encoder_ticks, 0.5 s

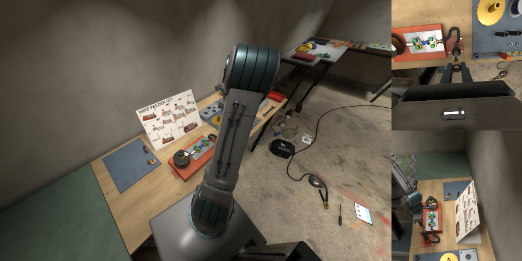R joints 54 21 9 102 -4 57 -54, 393 -353 260, 0 0 -100, 19 -98 0, 20. Torso joints 594. Base. Camera -9 107 765, 57 -36 -73, -54 -84 0
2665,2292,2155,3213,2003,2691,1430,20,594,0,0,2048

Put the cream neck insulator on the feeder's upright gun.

2662,2295,2154,3223,2002,2677,1434,9,594,0,0,2048
